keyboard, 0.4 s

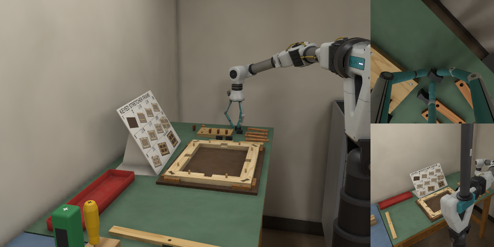R 273 528 1801, 0 100 0, 100 0 -8, 24, tips 0 -19 199, 15 9 199, -16 9 199. Base. Camera 556, -1 27 96, 100 2 0

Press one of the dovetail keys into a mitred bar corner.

> f3 x2 thumb 0 2 0 index -2 -1 0 middle 2 -1 0
